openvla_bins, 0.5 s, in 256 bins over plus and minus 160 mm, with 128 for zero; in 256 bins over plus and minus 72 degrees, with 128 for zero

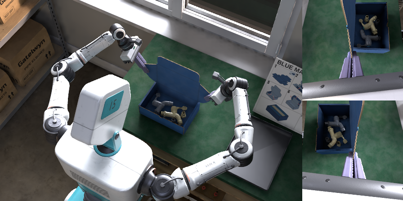R 261 -13 1936, -35 19 92, 66 -64 39, 2. L -22 -149 2034, 49 60 63, -34 80 -49, 2. Base. Camera 2549, -3 -52 -85

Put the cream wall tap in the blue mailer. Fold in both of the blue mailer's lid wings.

120 135 124 129 139 145 1 125 137 122 127 117 110 1 128 128 128
